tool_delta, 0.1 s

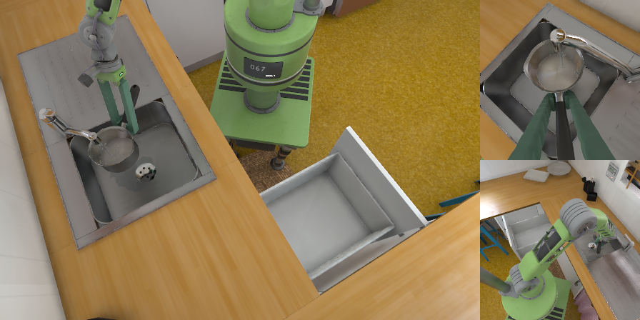R -383 824 481, -8 94 -33, -96 1 27, 20. Camera 1788, -1 92 40, 100 1 0

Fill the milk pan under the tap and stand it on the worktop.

R501513499498501502481
